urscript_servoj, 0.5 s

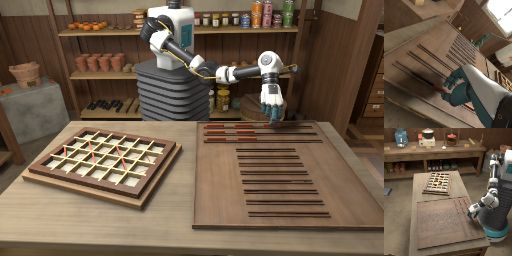R joints 57 -11 55 -39 -89 56, 669 -209 42, 0 0 -100, 58 -81 0, 12, tips 16 32 124, 21 60 125, 4 59 125, -9 38 59, -21 38 55. Torso joints 305. Base. Camera 981 -1102 531, -54 68 -50, 79 61 -3
servoj([0.9879, -0.1979, 0.9637, -0.6819, -1.5506, 0.9819])
rq_move(222)
set_thumb([0.016, 0.032, 0.124])
set_index([0.021, 0.060, 0.125])
set_middle([0.004, 0.059, 0.125])
set_ring([-0.009, 0.038, 0.059])
set_little([-0.021, 0.038, 0.055])
set_torso([0.305])
set_base([0.000, 0.000, 0.0000])

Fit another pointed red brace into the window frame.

servoj([0.9696, -0.1968, 0.9524, -0.6849, -1.5263, 0.9985])
rq_move(221)
set_thumb([0.016, 0.032, 0.125])
set_middle([0.005, 0.059, 0.124])
set_ring([-0.010, 0.038, 0.059])
set_little([-0.020, 0.038, 0.055])
